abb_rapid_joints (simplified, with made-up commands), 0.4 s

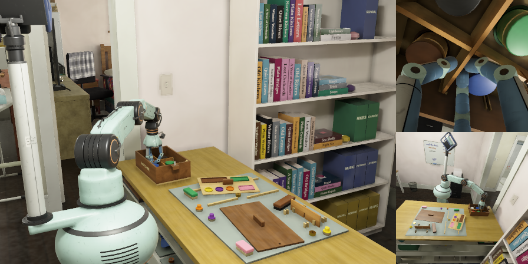R joints 34 73 33 4 69 142, 578 -396 856, 1 0 -100, -100 -6 -1, 10, tips 0 -16 147, 9 7 146, -10 6 147. Torso joints 304. Base. Camera -1311 254 1586, 87 -42 -28, -43 -90 -1
MoveAbsJ [33.8,73.1,32.6,4.0,69.1,141.8], v10, fine, tool0;
g_MoveTo 10.1;
Set_thumb [0.0,-15.9,147.1];
Set_index [9.4,6.7,145.8];
Set_middle [-9.7,6.5,147.0];
Set_torso [303.8];
Set_base [0.0,0.0,0.0];

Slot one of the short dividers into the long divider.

MoveAbsJ [33.8,73.2,32.5,4.0,69.2,141.8], v10, fine, tool0;
g_MoveTo 13.8;
Set_thumb [0.0,-15.4,146.9];
Set_index [12.3,7.5,146.8];
Set_middle [-12.6,7.9,146.4];
Set_base [-0.3,0.1,0.0];
